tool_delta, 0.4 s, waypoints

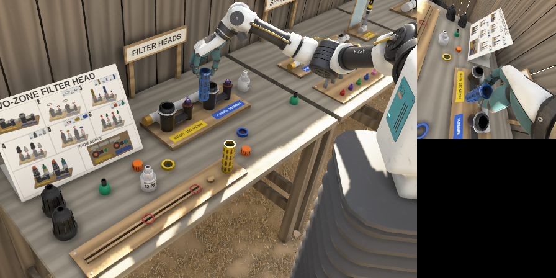R 37 754 1236, 0 100 0, -97 0 -25, 30, tips 15 24 124, 24 69 126, 7 69 125, -10 43 56, -22 42 51. Base. Camera 987, 4 65 76, 100 -6 0

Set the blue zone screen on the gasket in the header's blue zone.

R419458490500500507485t501517496i498492498m500491498r500500500l500500500 B500500500
